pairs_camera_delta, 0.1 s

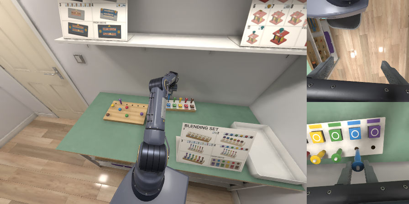R 156 -75 1000, 0 60 80, -100 -7 5, 26. L -365 457 248, 0 70 72, -39 66 -64, 110. Base. Head -67 46. Camera 1606, 0 -70 -72

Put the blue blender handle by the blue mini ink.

R: position x=+3 y=+5 z=+6 rotation rx=+0.2 ry=+0.1 rz=-0.1 grip=-10 | L: position x=-1 y=+0 z=+0 | base forward=+0 left=+0 turn_left=+0.0 | head pan=+0.1 tilt=+0.0
